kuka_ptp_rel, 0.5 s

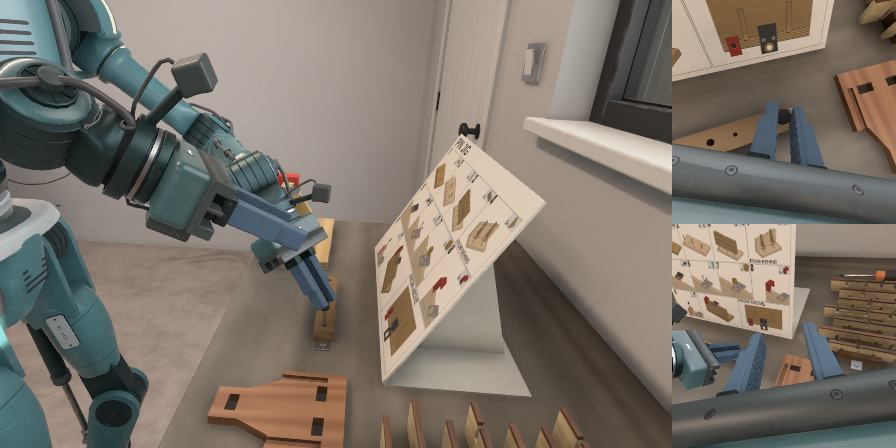R joints 38 83 -51 131 34 -35 -129, 479 -270 1084, 81 29 -51, 34 -94 1, 39. L joints 50 6 -74 81 25 -60 40, 526 -106 904, 53 -36 -77, -56 -83 0, 13. Torso joints 485. Base. Camera 504 -650 1240, 6 93 -37, 100 -5 5

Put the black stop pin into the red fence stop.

R: PTP_REL {A1 0.02, A2 0.02, A3 0.00, A4 -0.06, A5 0.11, A6 0.06, A7 -0.08}
L: PTP_REL {A1 4.27, A2 16.02, A3 6.01, A4 22.74, A5 9.97, A6 -10.90, A7 -1.21}
L: GRIP(0.0)
